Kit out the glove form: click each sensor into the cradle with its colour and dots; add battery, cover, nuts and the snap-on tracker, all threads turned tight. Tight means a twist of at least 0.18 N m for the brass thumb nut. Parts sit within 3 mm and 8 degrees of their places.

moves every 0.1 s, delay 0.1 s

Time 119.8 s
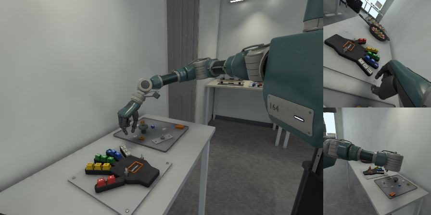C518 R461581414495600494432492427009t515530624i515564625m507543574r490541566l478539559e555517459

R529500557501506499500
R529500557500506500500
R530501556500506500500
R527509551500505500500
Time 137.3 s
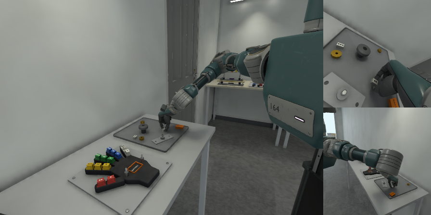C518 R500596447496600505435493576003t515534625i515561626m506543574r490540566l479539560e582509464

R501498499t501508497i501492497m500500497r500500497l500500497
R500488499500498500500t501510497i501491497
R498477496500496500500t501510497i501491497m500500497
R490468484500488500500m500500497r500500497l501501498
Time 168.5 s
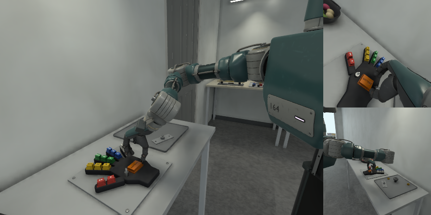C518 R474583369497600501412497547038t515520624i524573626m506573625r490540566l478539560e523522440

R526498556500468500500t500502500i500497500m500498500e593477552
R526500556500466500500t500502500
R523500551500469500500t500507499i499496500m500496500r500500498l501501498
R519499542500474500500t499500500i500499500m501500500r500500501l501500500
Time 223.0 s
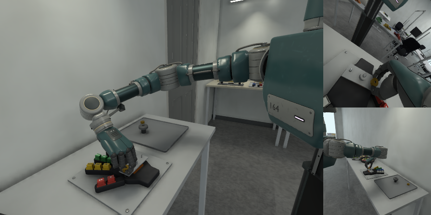C518 R467585356504600498582496443021t515526624i524563626m507562626r490540566l479539559e506521416

Rt501508499i499495499m500496498
Rt502518496i498491497m499492496r500500497l500501498
Rt503527491i498486495m499488493l501500497
Rt502522492i498487495m499489494r500500497
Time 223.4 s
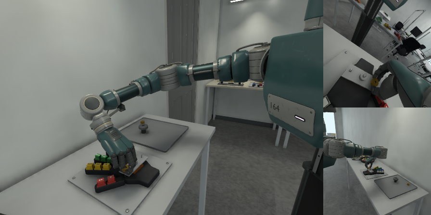C518 R467585356504600498582496443018t515528624i524562626m506560625r490540564l479539558e506521416

R501500500500513500500t502522493i498486496m500488495r500500497l501500498
R501500500500534500500t502522493i497486496r500500497l500500498
R501500500500547500500t502524492i497485495l500500498e525500540
R501500500500551500500t503526491i497485494m499487494r500500497l500500498
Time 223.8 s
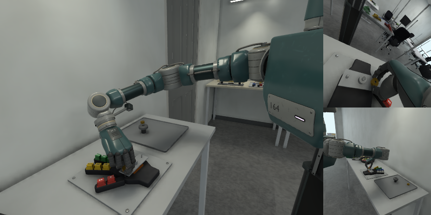C518 R467585356503600498560496420016t514529624i524561626m507560625r490540561l479539555e509522422

R500500500500551500500t505526491l500501498e528493537
R501500500500550501500r500501497l500501498
R501500499500545501500l500501498e519481523
R501500499500537500500
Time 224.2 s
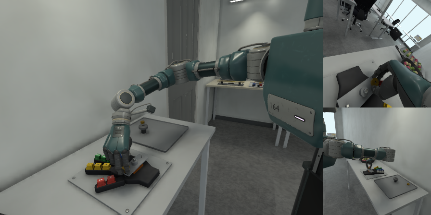C518 R467585356501600497499497400016t513529624i525560626m507560625r490540558l479540553e520518437

R501500499500531500500r499501499l500501499e506481507
R501500498500528501500
R501500498500528500500e505497505
R501500498499528500500t506527490r500502499l500501499e507513506
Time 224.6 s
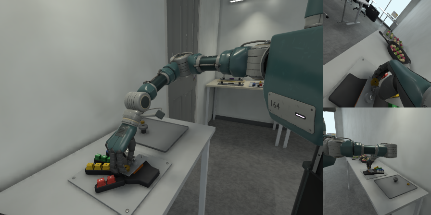C518 R467585356499600498447497415016t513529624i525560625m507560625r490541557l478541551e524510441

R501500498500529500500
R500500498500530500500
R500500498500530500500
R499500499500530501500
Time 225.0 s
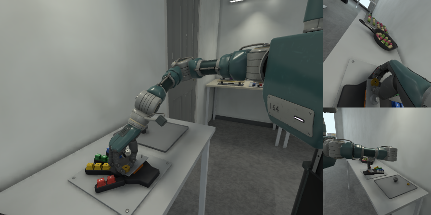C518 R467585356498600498417497445016t513529624i525560625m507559625r490543556l478542551e525515443

R499500499501531500500
R499500499501531500500t508527490
R499500499500530500500
R499500500500530500500t511528490
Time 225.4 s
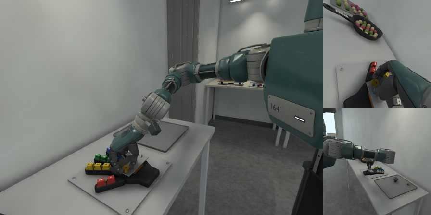C518 R467585356497600499401497486016t510528624i525559625m507559625r490543556l478542551e522521438

R499499500501531500500e483508478
R499499500501530500500t513528490
R500500500501521500500
Rt516529489
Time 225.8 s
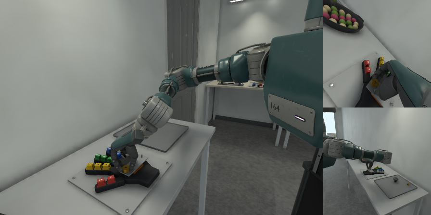C518 R466585356496600500404497527014t508529624i524558625m507559625r490543556l478542551e516526430

hold
hold
R500499500501512500500t517529489i497487495
R500499500501522500500
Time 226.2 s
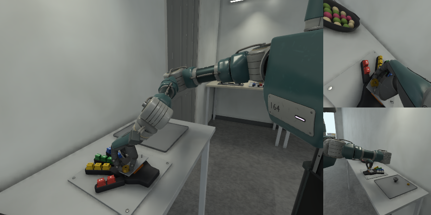C518 R466585356496600501405496532014t509529624i525558625m507558625r490543556l478542551e515526429

R500500499500526500500e488507479
R500500499500525500500t518529489
R500499499501517500500
Rt519529489i495486494m499491496
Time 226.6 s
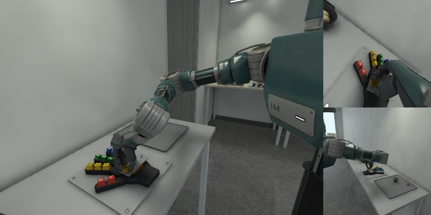C518 R467585357497600502422496562013t509529623i525558625m507556624r490543556l478542551e511529421

hold
hold
R500499497500494499500t511515496i499492497m499496498
R502499496500488499500t500501500i502499500m501500500
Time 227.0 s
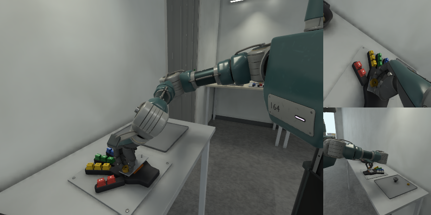C518 R467585357497600503422496563014t509529624i523559625m506556624r490543556l478542551e510530420

R502499496500489500500t500499500i501500500m500501500
R501499496500492500500t500498500i500501500m501501500
R501498496t500498500i500501500m500502500
R502496497500498499500t501497500i500502500m500502500
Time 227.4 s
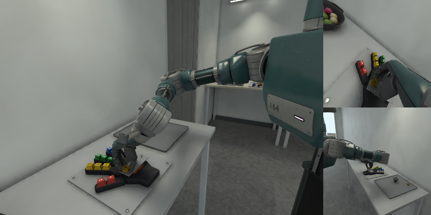C518 R467585357496600502415496552017t508528624i525561626m506559625r490543556l478542551e512529423

R502487497t503492500i500509499m500510499r500499504l500498503
R502479502t505494501i499509500m500511499l500499503
R502480523500498500500t505498501i499507500r500498507l501498506e512485522
R501488545500496500500t504502500m500503500l501499503e528484542
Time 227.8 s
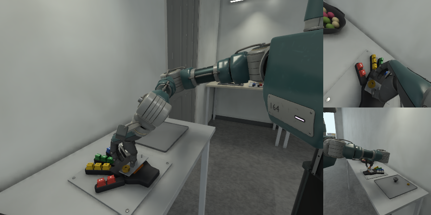C518 R467579357497600502413496550034t512521624i525569625m507570624r490542559l478541553e511527424

R501494560500493500500m500499501r500501503e542484552
R501497565500489500500r500500502l500500502e553486553
R502499566500485500500r500500502e561484550
R502499565500483500500
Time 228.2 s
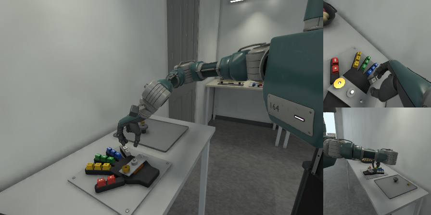C518 R467577384497600501408497538032t515523624i524570625m507570625r490541564l478540557e528520444

R501499565500482500500l500500502
R501499565500482501500r500499501
R501499565500482501500
R501499565501482500500l501499501
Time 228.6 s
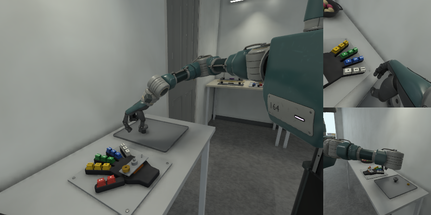C518 R467577412497600500401497513032t515523624i524570625m507570625r490540566l478540559e555514459

R500499563501482500500
R500499561500482501500
R501499559500483501500
R501499557500484500500
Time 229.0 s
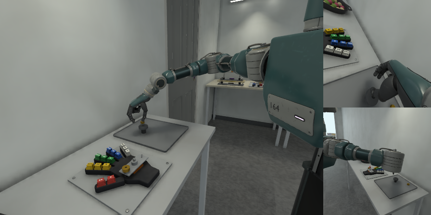C518 R466577436497600499401497490032t515523624i524570625m507570625r490540566l479539560e570511463

R501499558501484500500
R501499561501485501500
R501508555500487501500
R501525542500490500500e474509495
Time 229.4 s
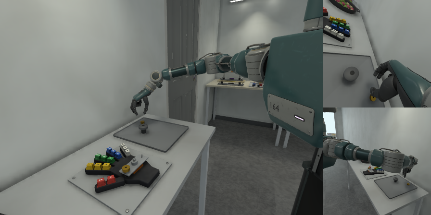C518 R466577466497600498406496466032t515523624i524570625m507570625r490540566l479539560e569511463

R500534526501494500500
R500530511
R502521501
hold
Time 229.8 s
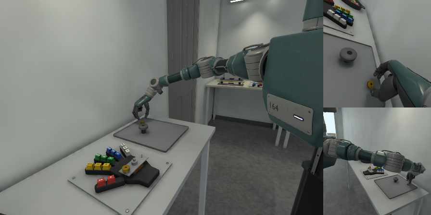C518 R466591476498600498409497459032t515523624i524570625m507570625r490540566l479539560e561515461

R501500498
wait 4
R501498498
hold
hold
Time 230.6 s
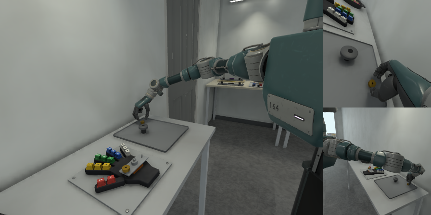C518 R466592476497600498409497459032t515523624i524570625m507570625r490540566l479539560e560516461

hold
R501507499
R501513499500499500500t500501501i500497500m500497500
R501512498t500504501i500495500m500495500
R501506499t500504500i500495500m500495500
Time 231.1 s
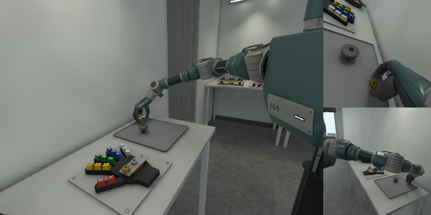C518 R466595476497600498409497458031t515523624i524570625m507570625r490540566l479539560e559517460

Rt500506500i500494500m500495500
Rt500506500i500494500m500495500
Rt501500500i500494500m500494500
Rt501504499i499498499m499498499
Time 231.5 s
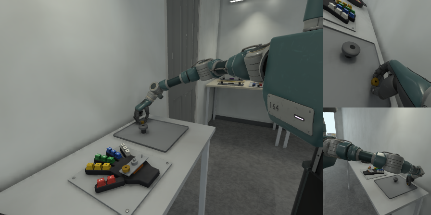C518 R466597476497600498409497458021t515528625i524563626m507564626r490540566l479539560e558518460

R501498499t501513496i498495498m499495497r500501498l500501498
R501491498t502523493i498493497m499493496r500500497l501500497
R501482497500498500500t502523492i498490496m500492496
R502475495500495501500i499488496m500491496r500500497l501500497
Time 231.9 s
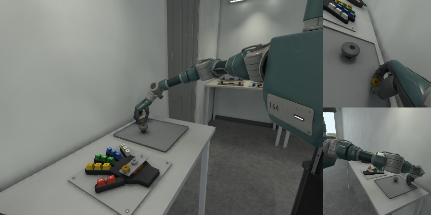C518 R466595476498600498409497458018t515529624i523562625m506562625r490540564l479539558e559518460

R503472492500491500500t501517495i499489497m500492497r500500497
R503471484500485500500t500514496i499491497m500493497l500500498
R503472474500479500500m499494498r500500497l500500498
R504479467500473500500l500500498
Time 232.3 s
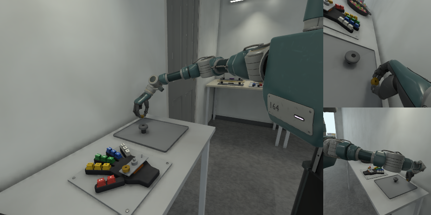C518 R466586474497600498414497449017t515530624i525563626m506562625r490540561l479539555e561515461

R505487462500468500500t502517495i498491497m499493497r500501497l500501498e483499496
R505494459500464500500t502519494i498490497m500491497l500501498
R505497458500461500500t502521493i498488497m500490496
R505500458500460500500r499501498
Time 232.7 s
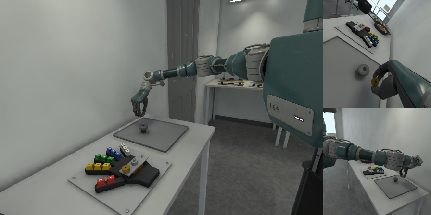C518 R468578457498600497449496414017t514530624i524562625m506562625r490541558l479540553e556514460

R505500458500460499500l500501499
R506500458500460499500m500491496e468504485
R505499458500460500500e467502484
R505499458500460500500t502518495i498490497m500492497r500502499l500501499e469501483
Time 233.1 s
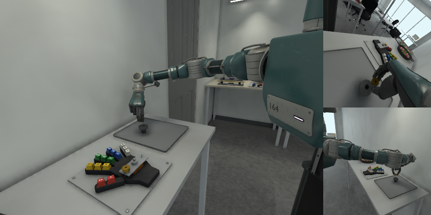C518 R470578442500600496499496400017t514530624i524562626m506562625r490541557l478541552e544516455

R506500458500460499500t502515496i498492497m500494498e469503481
R505499459500460499500e472501480
R505500458500460500500e471502479
R505499458500460500500t502516495i499491497m499493497e472501478
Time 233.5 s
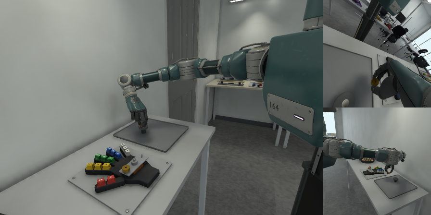C518 R472578422503600497562496422018t514529624i524562626m507562625r490543556l478542551e532516447

R506499458500460500500t501515495m499494497e475500478
R506499458501460500500t502517495m499493497e474498476
R505500458501461500500t502519494i498489497m500492497e472490473
R505500458500462500500t502521493i498488496m500491496e473483472
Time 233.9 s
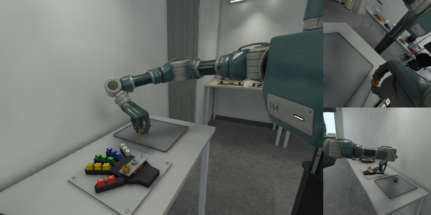C518 R474578407504600499593496464017t515530624i524562626m506562625r490543556l478542551e521516438

R506499458500464500500e475481471
R506499460500468499500e477484470
R505500462500473500500e481490472
R505501466500480500500t502518494i497490496m500493497
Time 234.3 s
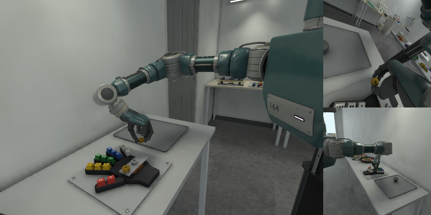C518 R476578387504600502597496524017t514530624i525562626m506561625r490543556l478542551e510508426

R505502471500485500500t502515496i498492497m500494498
R503505479500490500500
R502506487500495500500
R502504494
